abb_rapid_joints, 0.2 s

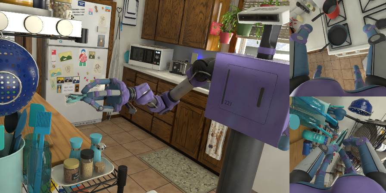R joints -8 45 136 2 -45 88, 625 -330 287, 100 2 3, -2 -42 91, 5, tips 0 -8 178, 35 0 179, 0 16 180, -36 0 179. L joints 24 116 135 -112 87 -43, 474 417 368, 54 20 -82, 46 -88 9, 195, tips 0 110 179, 110 0 179, 0 -110 179, -110 0 179. Camera 1027 479 556, -62 -74 -26, -78 61 12
T_ROB_R: MoveAbsJ [-8.1,44.7,136.1,1.9,-45.1,88.3], vmax, fine, tool0;
T_ROB_R: g_MoveTo 5.1;
T_ROB_R: Set_thumb [0.0,-8.3,178.3];
T_ROB_R: Set_index [35.2,0.0,178.7];
T_ROB_R: Set_middle [0.1,16.4,180.0];
T_ROB_R: Set_ring [-35.5,0.0,178.8];
T_ROB_L: MoveAbsJ [23.9,115.9,134.7,-112.2,87.2,-42.5], vmax, fine, tool0;
T_ROB_L: g_MoveTo 195.4;
T_ROB_L: Set_thumb [0.0,109.8,178.8];
T_ROB_L: Set_index [109.9,0.0,178.8];
T_ROB_L: Set_middle [0.0,-109.9,178.8];
T_ROB_L: Set_ring [-109.9,0.0,178.8];

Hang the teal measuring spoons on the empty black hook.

T_ROB_R: MoveAbsJ [-0.5,34.4,132.6,18.8,-38.0,71.5], vmax, fine, tool0;
T_ROB_R: g_MoveTo 0.0;
T_ROB_R: Set_thumb [0.0,-2.7,175.3];
T_ROB_R: Set_index [35.8,0.0,179.4];
T_ROB_R: Set_middle [-0.1,5.0,173.6];
T_ROB_R: Set_ring [-35.8,0.0,179.4];
T_ROB_L: MoveAbsJ [24.1,115.5,134.7,-112.5,87.4,-42.7], vmax, fine, tool0;
